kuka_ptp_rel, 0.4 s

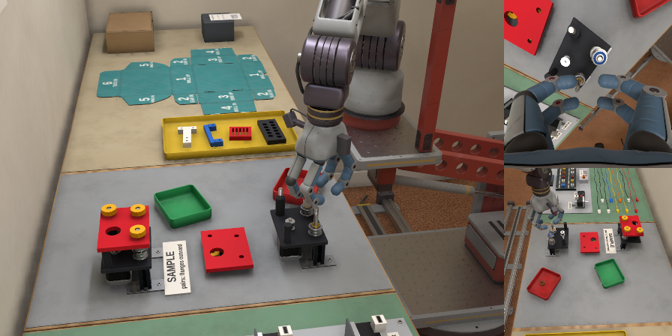R joints -62 31 95 0 54 -153, 577 509 924, 0 -1 -100, -82 -57 0, 27, tips 19 -22 131, 18 22 130, -18 21 130, -18 -21 130. Torso joints 342. Camera 839 1392 1502, -14 -86 -50, -99 16 0

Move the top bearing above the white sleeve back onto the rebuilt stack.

PTP_REL {A1 1.33, A2 -0.86, A3 5.17, A4 0.01, A5 -4.26, A6 4.94}
GRIP(27.7)
